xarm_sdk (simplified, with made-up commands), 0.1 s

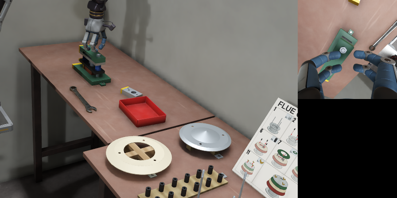R 822 66 1008, -1 1 -100, -82 -58 1, 28, tips 18 -22 131, 18 22 131, -18 21 131, -18 -22 130. Camera 25 -1435 1650, 54 71 -45, 83 -55 10
arm.set_servo_cartesian([821.7, 65.5, 1008.3, 179.7, 0.6, -54.9])
arm.set_gripper_position(187)
arm.move_thumb(18.3, -21.7, 130.6)
arm.move_index(18.4, 21.9, 130.9)
arm.move_middle(-18.4, 21.5, 131.0)
arm.move_ring(-18.4, -21.9, 130.3)

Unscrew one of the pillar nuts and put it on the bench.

arm.set_servo_cartesian([834.1, 73.1, 1005.3, 179.7, 0.6, -64.4])
arm.move_index(18.4, 22.3, 131.1)
arm.move_middle(-18.4, 21.9, 131.2)
arm.move_ring(-18.4, -22.6, 130.4)
